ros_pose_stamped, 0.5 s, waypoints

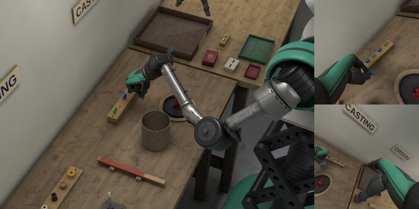R 494 -54 1167, 0 0 -100, 100 0 0, 96, tips 15 -12 123, 21 106 124, 4 106 125, -13 107 122, -28 104 102. L 565 181 900, -9 4 -100, -100 2 9, 0, tips 15 -42 124, 17 -53 125, 6 -44 68, -10 -41 60, -21 -40 55. Camera -174 1348 2227, 35 -61 -71, -86 -51 2
right_pose: {position: {x: 0.4939, y: -0.0541, z: 1.1666}, orientation: {x: -0.707, y: -0.707, z: -0.002, w: 0.000}}
right_gripper: {position: 0.0960}
right_thumb: {thumb_x: 0.0149, thumb_y: -0.0120, thumb_z: 0.1231}
right_index: {index_x: 0.0211, index_y: 0.1056, index_z: 0.1242}
right_middle: {middle_x: 0.0039, middle_y: 0.1063, middle_z: 0.1253}
right_ring: {ring_x: -0.0126, ring_y: 0.1067, ring_z: 0.1216}
right_little: {little_x: -0.0282, little_y: 0.1044, little_z: 0.1022}
left_pose: {position: {x: 0.5648, y: 0.1807, z: 0.9000}, orientation: {x: 0.698, y: -0.714, z: -0.044, w: 0.018}}
left_gripper: {position: 0.0000}
left_thumb: {thumb_x: 0.0148, thumb_y: -0.0422, thumb_z: 0.1240}
left_index: {index_x: 0.0165, index_y: -0.0534, index_z: 0.1252}
left_middle: {middle_x: 0.0061, middle_y: -0.0438, middle_z: 0.0675}
left_ring: {ring_x: -0.0103, ring_y: -0.0412, ring_z: 0.0603}
left_little: {little_x: -0.0214, little_y: -0.0402, little_z: 0.0547}

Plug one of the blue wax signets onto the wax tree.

right_pose: {position: {x: 0.4939, y: -0.0542, z: 1.1665}, orientation: {x: -0.707, y: -0.707, z: -0.002, w: 0.000}}
left_pose: {position: {x: 0.4932, y: 0.1393, z: 0.9003}, orientation: {x: 0.632, y: -0.758, z: 0.044, w: 0.157}}
left_thumb: {thumb_x: 0.0157, thumb_y: -0.0485, thumb_z: 0.1221}
left_index: {index_x: 0.0174, index_y: -0.0469, index_z: 0.1233}
left_middle: {middle_x: 0.0061, middle_y: -0.0444, middle_z: 0.0651}
left_ring: {ring_x: -0.0103, ring_y: -0.0420, ring_z: 0.0578}
left_little: {little_x: -0.0214, little_y: -0.0407, little_z: 0.0532}
